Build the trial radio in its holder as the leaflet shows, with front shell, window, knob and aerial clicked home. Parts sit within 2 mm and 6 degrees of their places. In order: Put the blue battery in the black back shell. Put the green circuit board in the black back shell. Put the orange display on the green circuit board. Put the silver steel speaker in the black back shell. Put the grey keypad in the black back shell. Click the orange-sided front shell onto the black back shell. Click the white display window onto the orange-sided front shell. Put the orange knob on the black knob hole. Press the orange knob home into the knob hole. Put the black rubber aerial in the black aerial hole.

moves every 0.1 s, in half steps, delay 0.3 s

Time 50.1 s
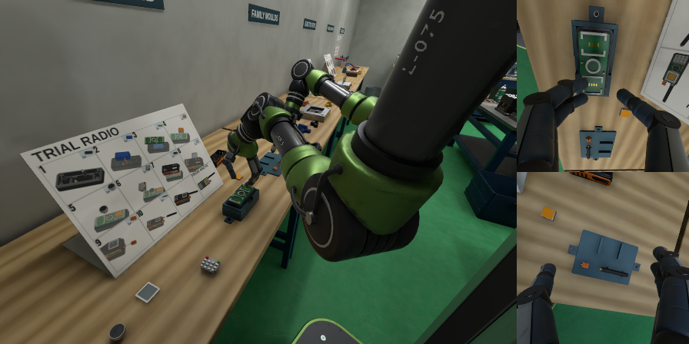C532 R529586456468590528520477595126t500425646i512574647m488574647e600545387 L495597403497599512412491546038t500527645i512473646m488473646e533546304

R604494510486574516500 L485518614480508494500t500501500
R609494511489574516500 L489534597467508490500
R612494509493572519500 L492546576466506491500
R611492507497564518500 L496546545474504493500
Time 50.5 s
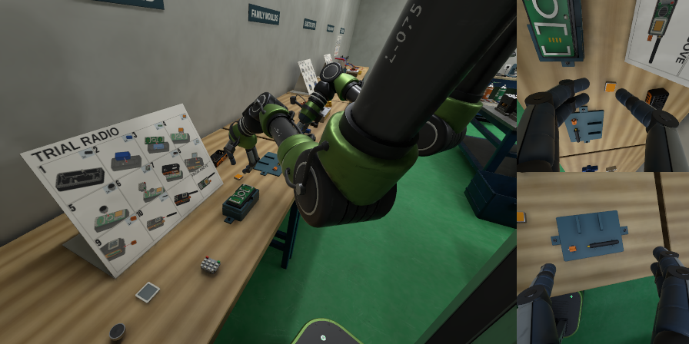C532 R548584458474590535561487578126t500425646i512574647m488574647e610547375 L493598423495598517414487549036t500527646i512474647m488474647e530541321

R602492504501554516500 L499540520
R580492503502538511500 L499526503494502499500
R558494501502526506500
R532496501
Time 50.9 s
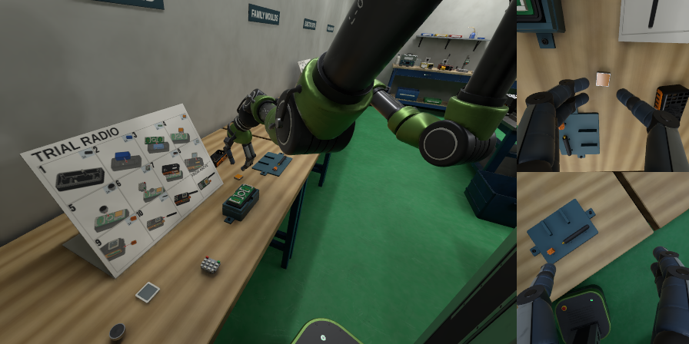C532 R567584460479589540587498549126t500425646i512574647m488574647e615548363 L492606434500600500415500553037t500527645i512474647m488474647e525530342

hold
R503500498
hold
hold
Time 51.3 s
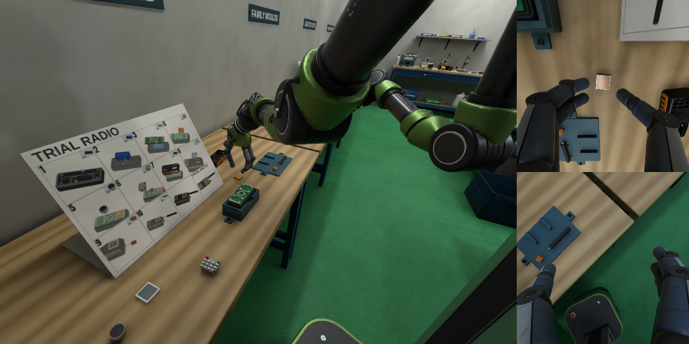C532 R574583461481588543592500539126t500425646i512574647m488574647e615547359 L492608434500600500416500554037t500527645i512474647m488474647e525529343

hold
hold
L501498497
R500496496
hold
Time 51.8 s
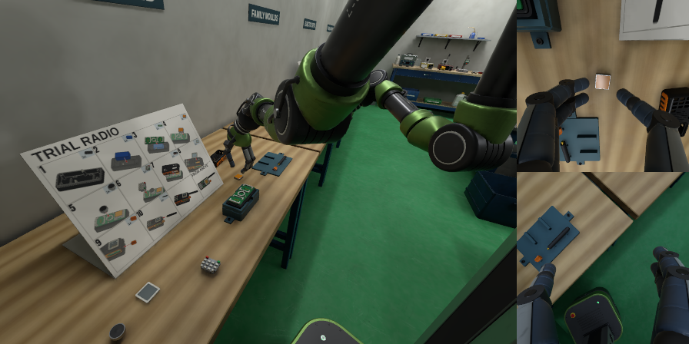C532 R575583461482588543592500539126t500425646i512574647m488574647e615547359 L492608434500600500416500554037t500527645i512474647m488474647e525529343

hold
R500498496
hold
hold
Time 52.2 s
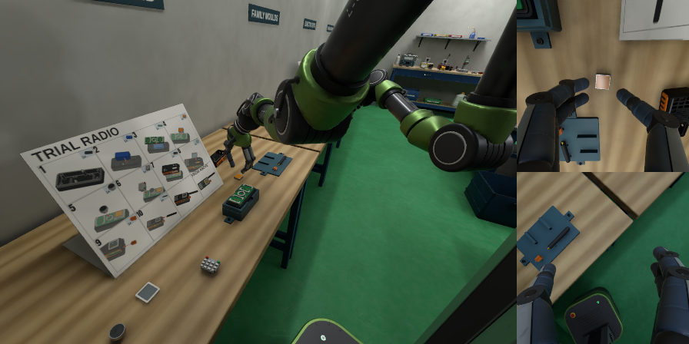C532 R574583460482588543592500539126t500425646i512574647m488574647e615547359 L492608434500600500416500554037t500527645i512474647m488474647e525529343

hold
L501510497
L501520497
L501534497502500499500
L501542497
L499540498
L501532497
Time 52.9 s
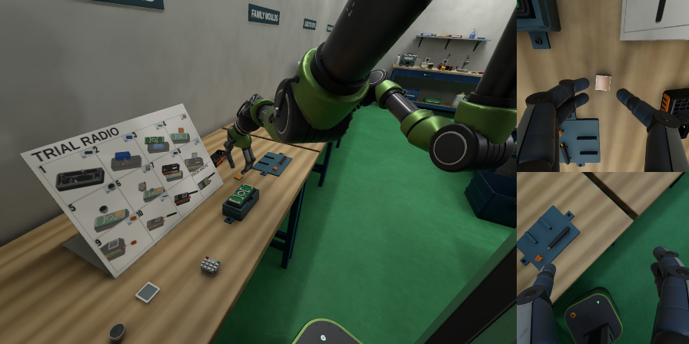C532 R574583460482588543592500539126t500425646i512574647m488574647e615547359 L492610434500600499416500553037t500527645i512474647m488474647e524528344

hold
hold
hold
Lt500496500i500505500m500505500
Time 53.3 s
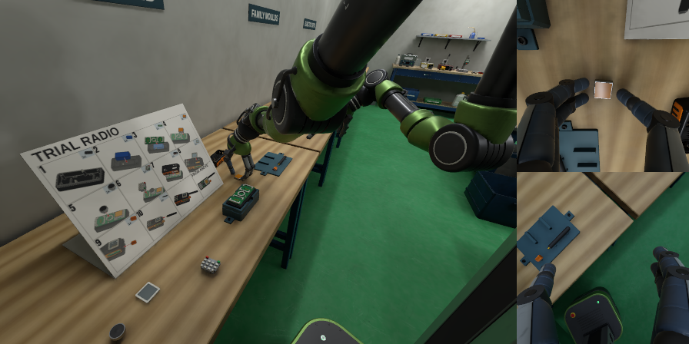C532 R574583460482588543592500539126t500425646i512574647m488574647e615547359 L492617434500600500416500554037t500527645i512474647m488474647e524525348

Lt500495500i500505500m500506500
Li500505500
Lt500495500i500505500m500506500
Lt500495500i500505500m500506500
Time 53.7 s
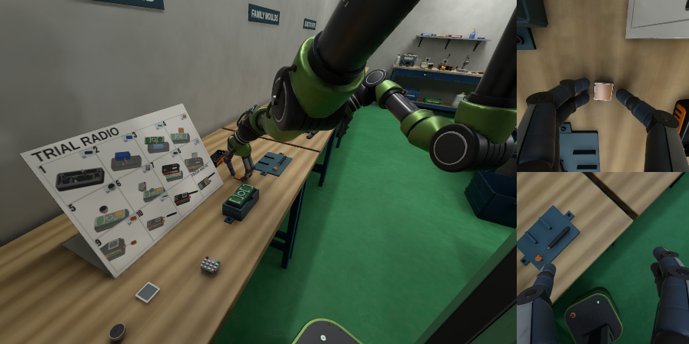C532 R575583460482588543592500539126t500425646i512574647m488574647e615547359 L492617434500600500416500554031t500524645i512476647m488477647e524525348

Lt500495500i500505500m500506500
Lt500499500i500501500m500501500
L500502496t500497499i500503499m500504499
Lt500493498i500505498m500506498
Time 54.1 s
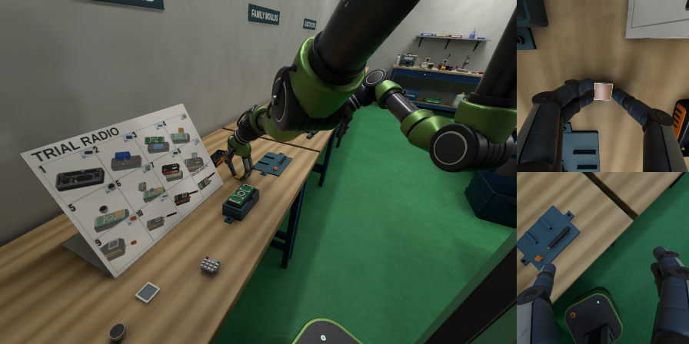C532 R574583460482588543592500539126t500425646i512574647m488574647e615547359 L492617434500600500416500554022t500520646i512481647m488481647e524525348

Lt500491496i500507497m500508497
Lt500491497
Lt500491497i500507498
Lm500508498
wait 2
L500486496
L500468496503500501500
L500440493511500502500
L504420483520498506500
L508412464533494510500
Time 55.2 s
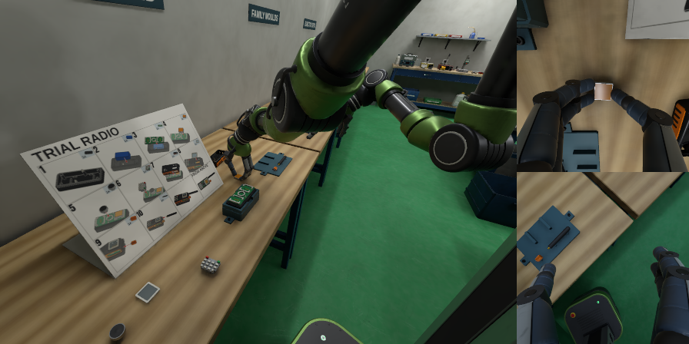C532 R574583460482588543592500539126t500425646i512574647m488574647e615547359 L492616434500600500416500554021t500519645i512481646m488482647e524527346

L512412445538492511500
L518426417533492510500
L523444395519492504500
L524468385496492498500
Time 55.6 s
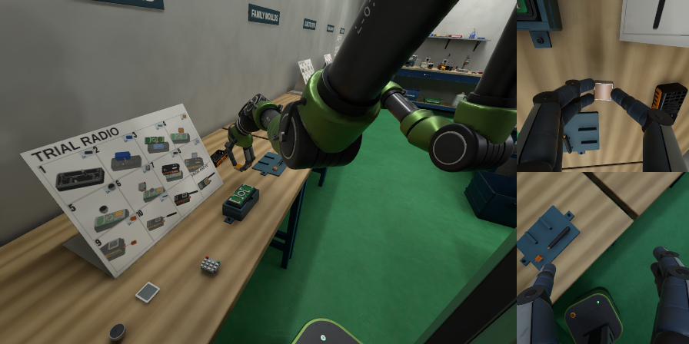C532 R574583460482588543592500539126t500425646i512574647m488574647e615547359 L493602430495599516415488550021t500519645i512481646m488482647e528538328

L522490389477490491500
L520508402464492488500
L518524413464494488500
L516532435470496491500
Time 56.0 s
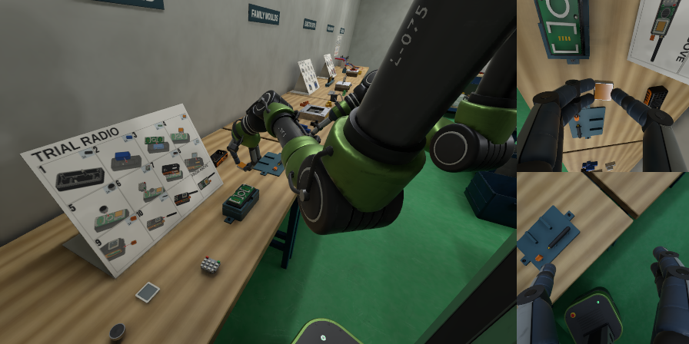C532 R574583460482588543592500539126t500425646i512574647m488574647e615547359 L497595410495598517412488545021t500519645i512481646m488482647e533545309

L509532459
L506524480492498498500
hold
hold
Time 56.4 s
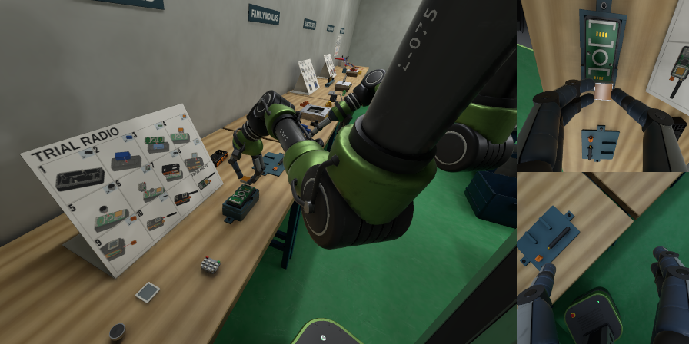C532 R574583460482588543592500539126t500425646i512574647m488574647e615547359 L500600400500600502410499544021t500519645i512481646m488482647e533546307

hold
hold
L500502500499500498500
L500508500
L500510500
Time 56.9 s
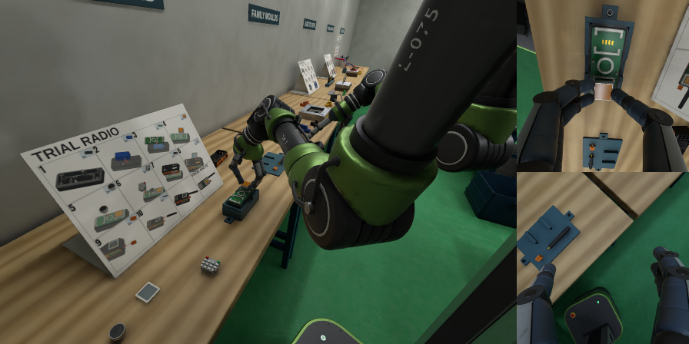C532 R574583460482588543592500539126t500425646i512574647m488574647e615547359 L500601399500600500410500544021t500519645i512481646m488482647e533546307

L500510500
hold
L501502497
L501500497
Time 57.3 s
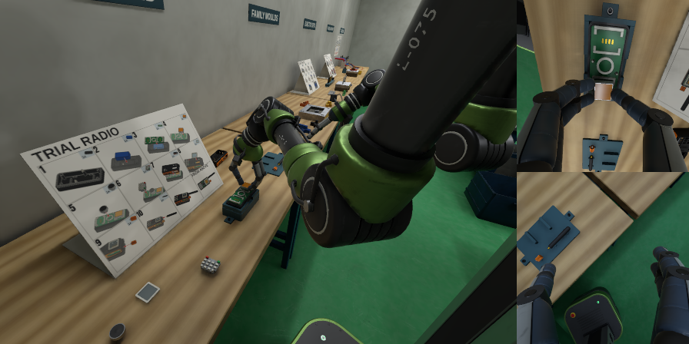C532 R574583460482588543592500539126t500425646i512574647m488574647e615547359 L500603400501600499410501544021t500519645i512481646m488482647e533546308

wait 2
Lt500496499i500504499m500504499
Lt500499500i500501500m500501500
Lt500501500i500498500m500498500
Lt500503500i500497500m500497500
Lt500503500i500496500m500497500
hold
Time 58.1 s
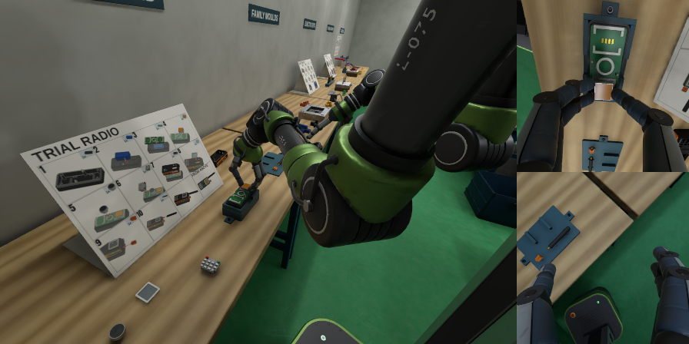C532 R574583460482588543592500539126t500425646i512574647m488574647e615547359 L500604400500600500410501544024t500521645i512480647m488480647e533546308

Lm500497500
Lt500501500
hold
hold
L500484496t500503500i500498500m500498500
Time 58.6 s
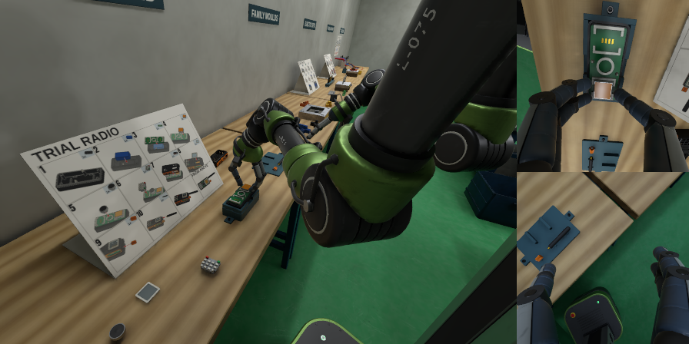C532 R574583460482588543592500539126t500425646i512574647m488574647e615547359 L500603400500600500410501544031t500524646i512476647m488476647e533546308

L496470490
L484462468502496499500i500498500
L470464441500492500500
L453472411500486500500
L441482393500482500500
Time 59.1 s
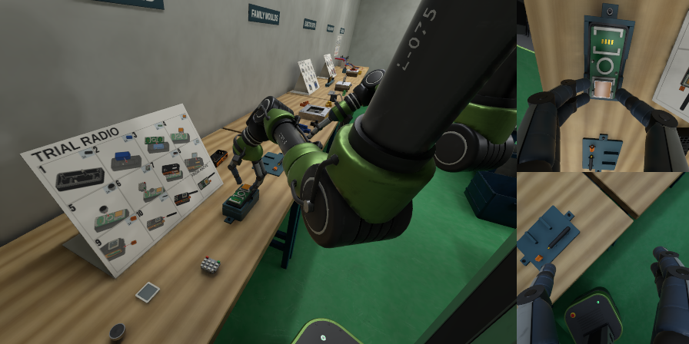C532 R574583460482588543592500539126t500425646i512574647m488574647e615547359 L499600398501600500410501544035t500527646i512475647m488474647e533546306

L436492382500478500500
L434496378500474500500
L434498378498472501500
L434500378498472501500
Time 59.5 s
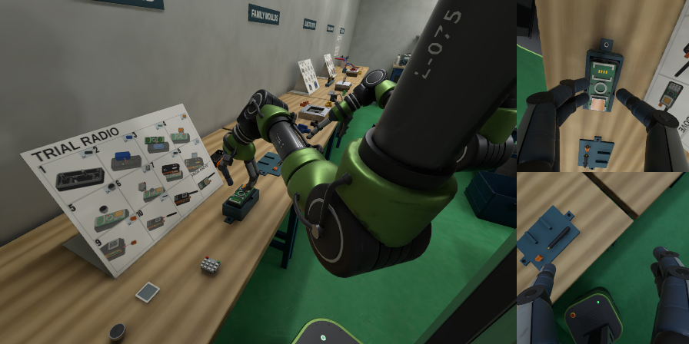C532 R574583460482588543592500539126t500425646i512574647m488574647e615547359 L490596382501600500406501535036t500527646i512474647m488474647e535547294

L434500381498470501500
L434500381498470501500
L434500378498468501500
L434500378498468501500
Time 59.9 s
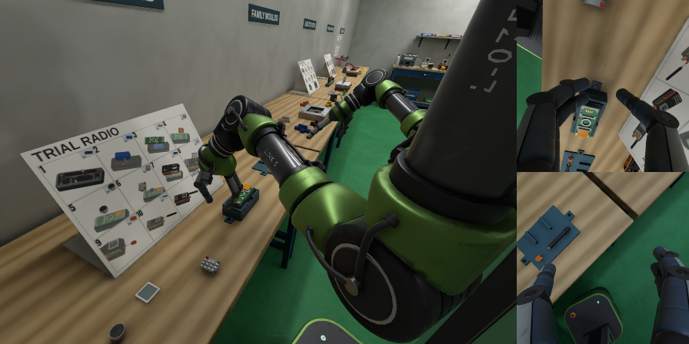C532 R574583460482588543592500539126t500425646i512574647m488574647e615547359 L480596364501600500402501521036t500527646i512474647m488474647e539548284

L434500378499468503500
L434500381499470503500
L435502380498470501500
L434504381498472501500
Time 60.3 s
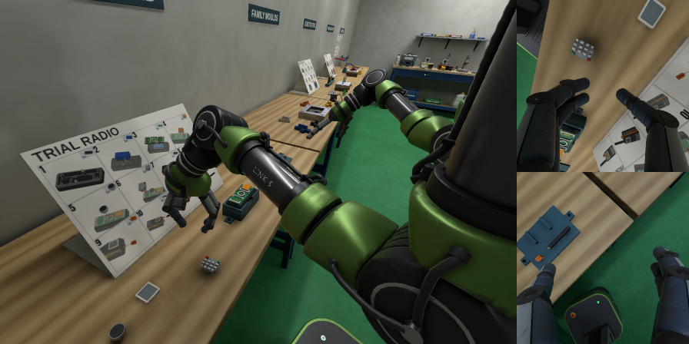C532 R574583460482588543592500539126t500425646i512574647m488574647e615547359 L467596341501600501400501500036t500527646i512474647m488474647e545547280

L435510380498474501500
L436518382498476501500
L443530396498480501500
L451542413498484501500
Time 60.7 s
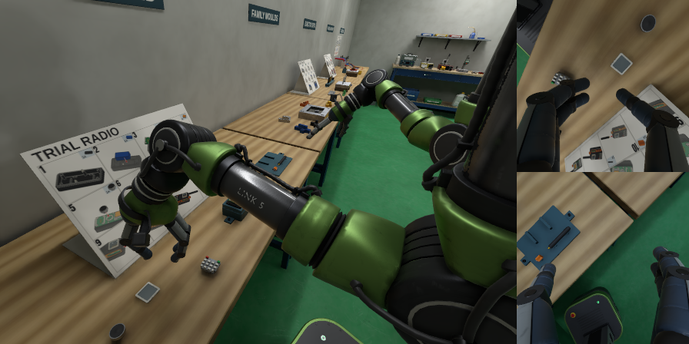C532 R574583460482588543592500539126t500425646i512574647m488574647e615547359 L457597323501600501401501485036t500527646i512474647m488474647e548547282

L468546442498490501500
L483542466498492501500
L493528485
hold
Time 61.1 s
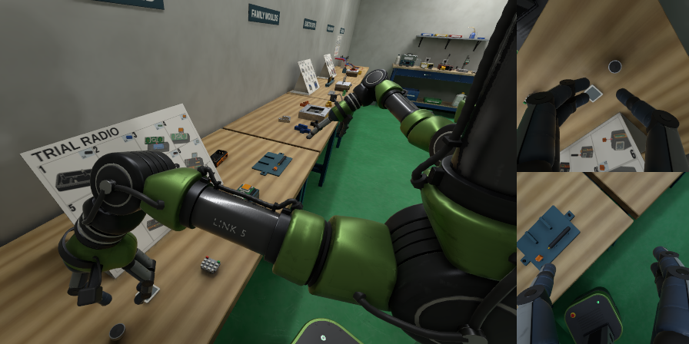C532 R574583460482588543592500539126t500425646i512574647m488574647e615547359 L448602306501600501404501473036t500527646i512474647m488474647e547547285

hold
hold
hold
L501510497
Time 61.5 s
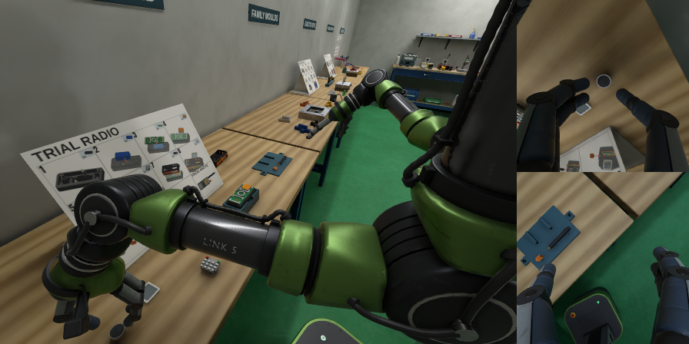C532 R574583460482588543592500539126t500425646i512574647m488574647e615547359 L446607303501600500404501471036t500527646i512474647m488474647e546547285

L500520496501500502500
L498534494
L500540496
L501540497
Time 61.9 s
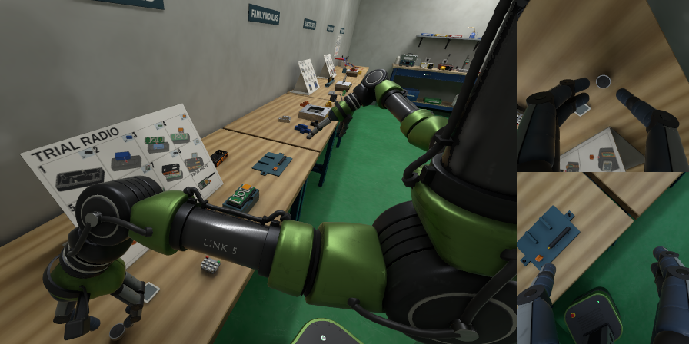C532 R574583460482588543592500539126t500425646i512574647m488574647e615547359 L446608303501600500404501471036t500527646i512474647m488474647e546547286

L501530497
L501518497
hold
hold
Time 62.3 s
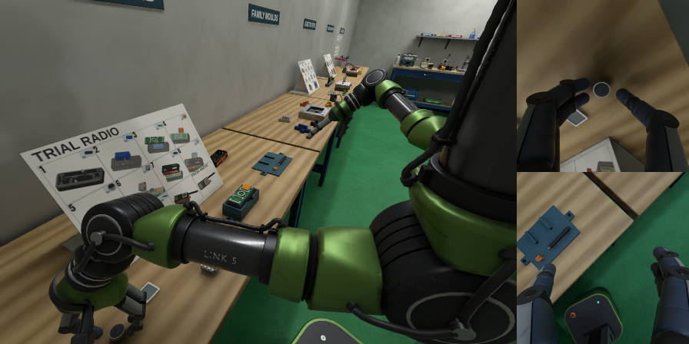C532 R574583460482588543592500539126t500425646i512574647m488574647e615547359 L446616302500600500404500471036t500527646i512474647m488474647e545547286

Lt500496500i500505500m500506500
Lt500495500i500506500
Lt500495500i500506500m500506500
Lt500495500i500506500m500507500
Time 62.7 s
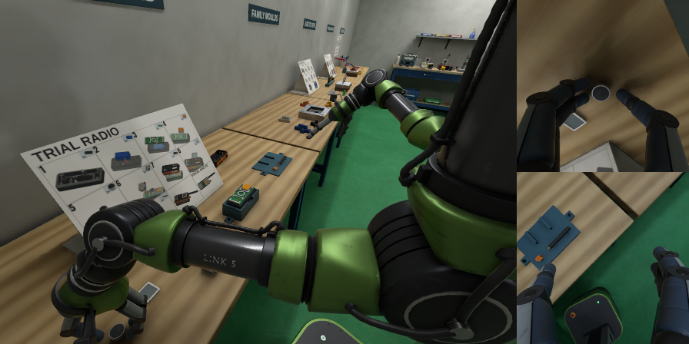C532 R574583460482588543592500539126t500425646i512574647m488574647e615547359 L446616302500600500404500471034t500526646i512475647m488475647e545547286

Lt500495500i500506500m500507500
Lt500495500i500506500m500507500
Lt500495500i500506500m500507499
Lt500498499i500502499m500503499
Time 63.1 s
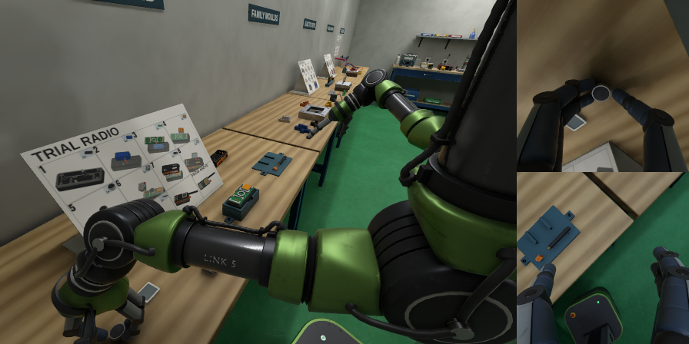C532 R574583460482588543592500539126t500425646i512574647m488574647e615547359 L446616302500600500404500471019t500519646i512483647m488484647e545547286

Lt500495498i500504498m500505498
Lt500492496i500506497m500507497
Lt500490496i500507497
Lm500508497
hold
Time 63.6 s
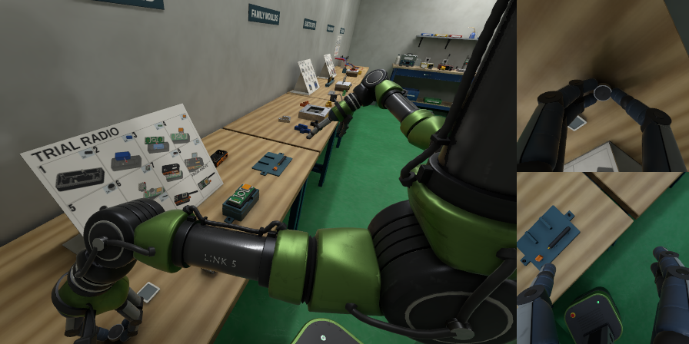C532 R574583460482588543592500539126t500425646i512574647m488574647e615547359 L446616302500600500404500471016t500518645i512485647m488486647e545547286

hold
L502484499500502500500
L503468501
L503442505500504500500
L509422513500508500500
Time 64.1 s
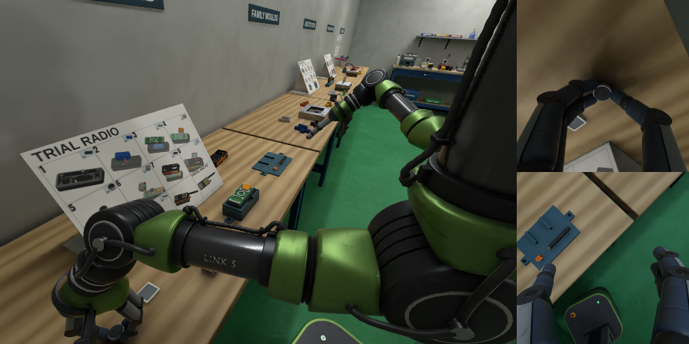C532 R574583460482588543592500539126t500425646i512574647m488574647e615547359 L446616302500600500404500471015t500518645i512485647m488486647e545547286

L520408532500514500500
L532404551500518500500
L544412572500520500500
L553424587500522500500
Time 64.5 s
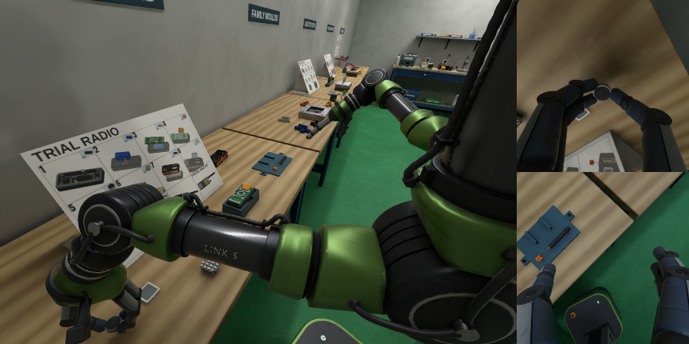C532 R574583460482588543592500539126t500425646i512574647m488574647e615547359 L447604305500600500403500475015t500518645i512485647m488486647e547547285

L558442598502524499500
L562456605502526499500
L564470608502528499500
L565478613502528499500
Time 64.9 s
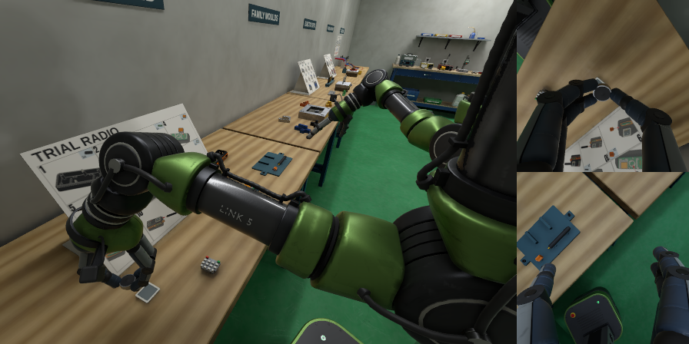C532 R574583460482588543592500539126t500425646i512574647m488574647e615547359 L455590319500600500401499488015t500518645i512485647m488486647e549547282

L565486613502528499500
L566492614502530499500
L566496614502530499500
L568498613502530499500
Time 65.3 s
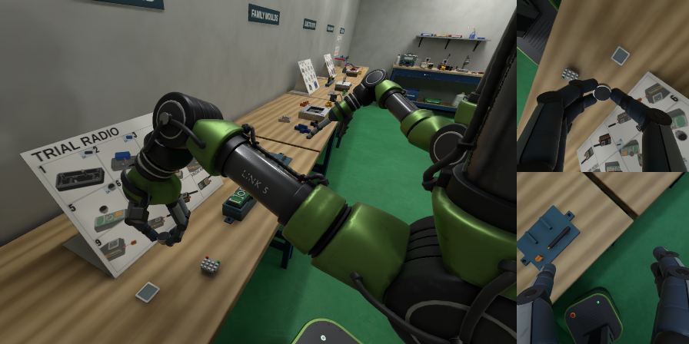C532 R574583460482588543592500539126t500425646i512574647m488574647e615547359 L464586335500600500400500502015t500518645i512485647m488486647e546547280

L566500614502528499500
L565502613502528499500
L565506613502528499500
L565510613502526499500
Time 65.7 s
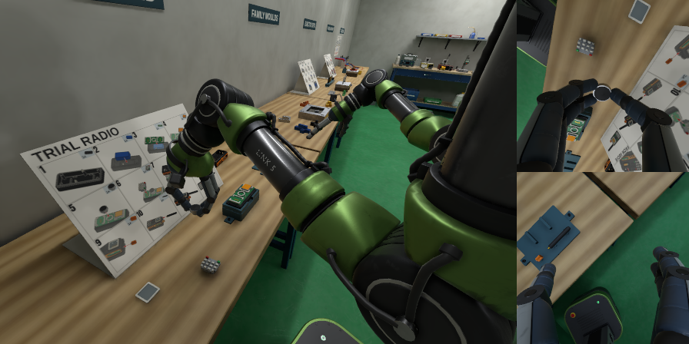C532 R574583460482588543592500539126t500425646i512574647m488574647e615547359 L475585355500600500402500520015t500518645i512485646m488486647e540548283

L566520610502524499500
L563530607502522499500
L554544591502518499500
L542552570502514499500
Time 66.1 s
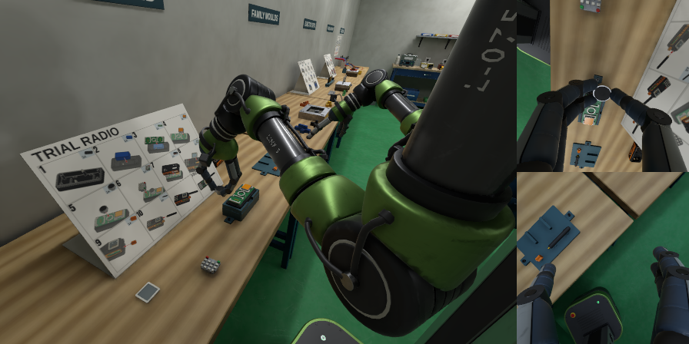C532 R574583460482588543592500539126t500425646i512574647m488574647e615547359 L486587375500600500406500535015t500518645i512485646m488486647e535548292

L526552545502510499500
L514544522t500492498
L506528506500504500500
hold
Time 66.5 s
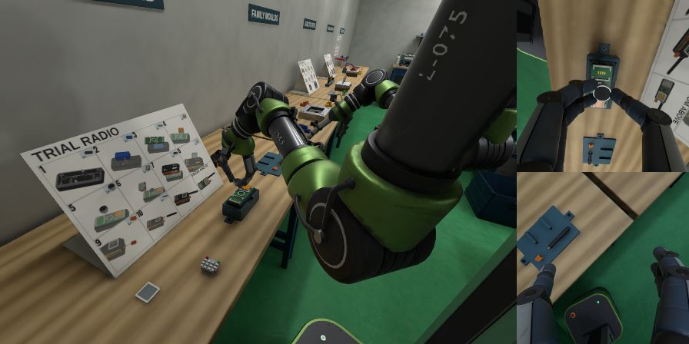C532 R574583460482588543592500539126t500425646i512574647m488574647e615547359 L495595390500600500410500545015t500518645i512485646m488486647e534547300

hold
hold
L502508499502500499500
L502516499
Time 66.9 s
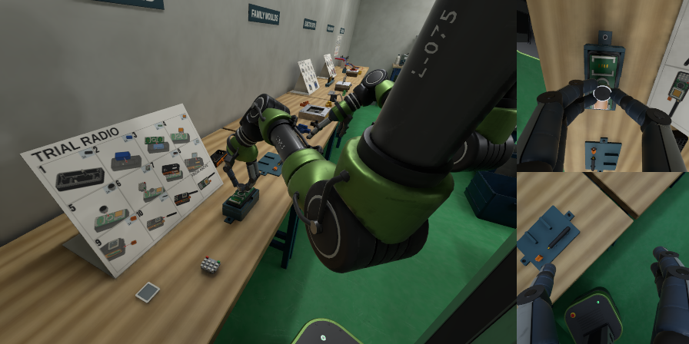C532 R574583460482588543592500539126t500425646i512574647m488574647e615547359 L496599392500600500412500547015t500518645i512485646m488486647e533547301

L501520497
L501518497
L501512497
hold
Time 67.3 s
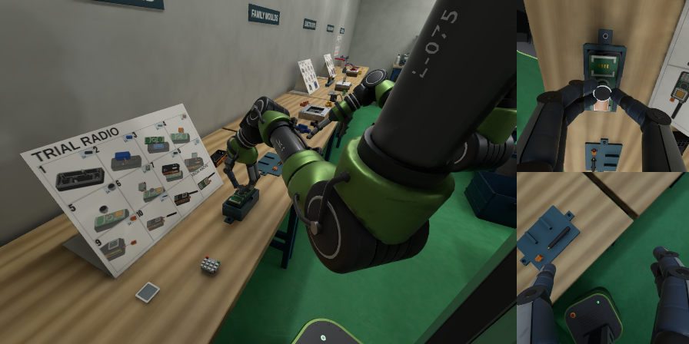C532 R574583460482588543592500539126t500425646i512574647m488574647e615547359 L496602393500600500412500547015t500518645i512485646m488486647e533547301

hold
hold
Lt500496498i500503499m500504498
Lt500499500i500500501m500500501
Lt500501500i500498500m500498500
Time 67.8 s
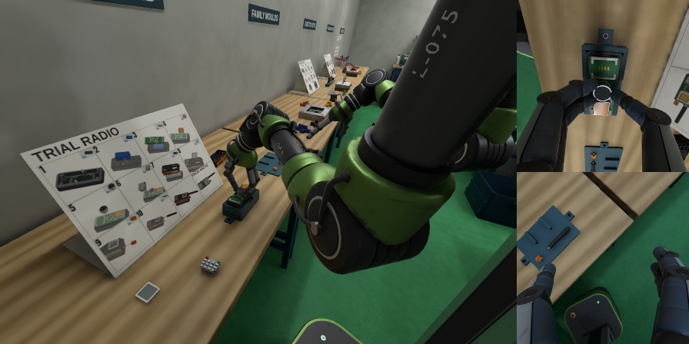C532 R574583460482588543592500539126t500425646i512574647m488574647e615547359 L496603392500600500412500547015t500518645i512485646m488486647e533547300

Lt500503500i500497500m500497500
Lt500504500i500496500m500496500
Lt500507500i500494500m500491500
Lt500504500m500490500
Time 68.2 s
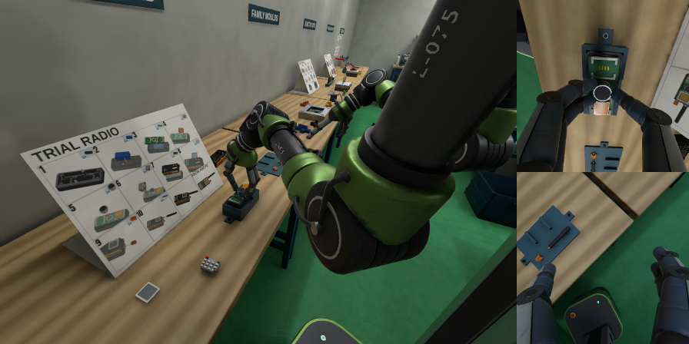C532 R574583460482588543592500539126t500425646i512574647m488574647e615547359 L496603392500600500412500547020t500521646i512483647m488484647e533547300

Lm500493500
Li500498500m500498500
Lt500499500
Lm500502500
